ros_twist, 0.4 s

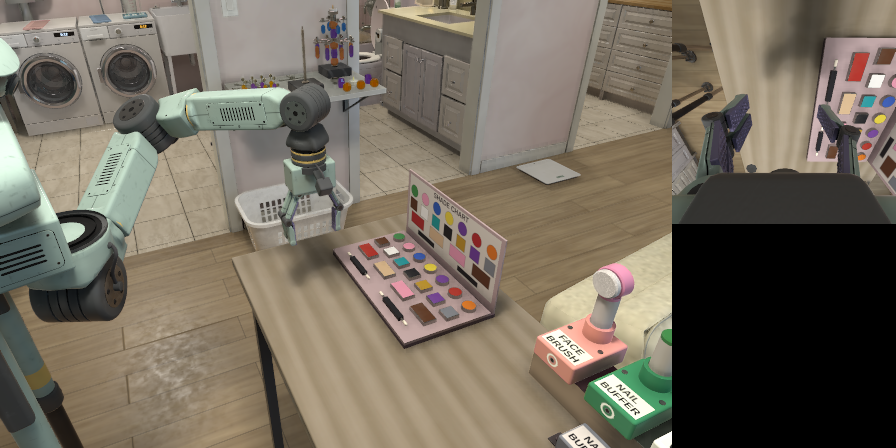R 639 -52 980, 0 0 -100, 98 -22 0, 84. Base. Camera 202 -755 1492, 49 70 -52, 81 -59 -3

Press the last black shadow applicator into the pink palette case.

finished: true
